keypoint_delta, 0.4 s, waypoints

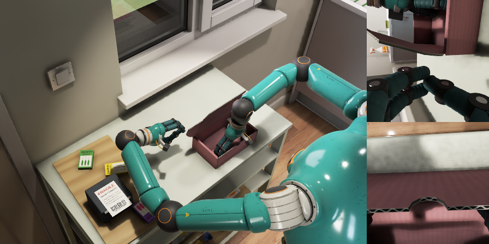R 212 1222 959, -6 100 8, -76 1 -66, 121, tips 0 -70 145, 12 68 146, -12 68 147. L 12 1120 950, 76 38 53, -30 93 -23, 0, tips 0 3 141, 12 -6 143, -12 -6 143. Base. Camera 1242, 2 75 66, 100 -2 0

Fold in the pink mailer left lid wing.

R500510500497500497503500503t500500500i500499500m500500500 L500500500498504498501496500t500508504i500496503m500496503 B500500500
